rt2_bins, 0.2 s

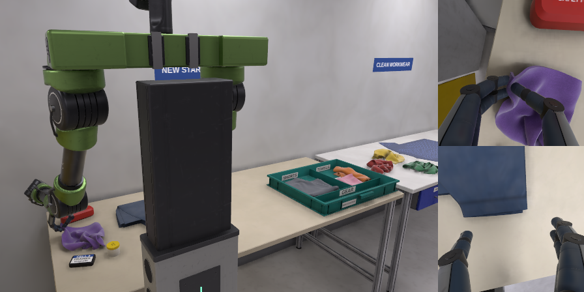R 509 -199 146, 4 -14 -99, 0 -99 14, 126, tips 0 -75 146, 12 74 146, -12 74 147. L 638 287 60, 20 0 -98, 17 -99 3, 1, tips 0 8 141, 12 -9 144, -12 -9 144. Base. Camera -826 326 815, 83 -49 -28, -51 -86 0

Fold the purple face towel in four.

0 128 128 128 128 128 128 0 128 128 128 128 128 128 128 128 128 125 124 145 128 114 127 255 128 128 128 128 129 128 128 129 129 128 128 128
